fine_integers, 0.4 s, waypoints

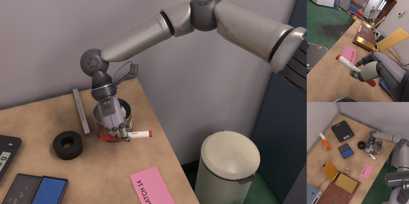R 373 -402 855, -28 15 -95, 48 88 0, 5, tips 13 28 104, 13 52 105, 6 38 53, -8 36 47. Camera 615 81 1525, -39 -58 -72, -83 55 0
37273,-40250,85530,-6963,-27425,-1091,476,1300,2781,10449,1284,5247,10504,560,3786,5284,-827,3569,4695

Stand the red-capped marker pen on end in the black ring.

37248,-40204,88174,-6954,-27421,-1094,0,1383,3676,10161,1402,4430,10254,559,3789,5276,-825,3573,4687
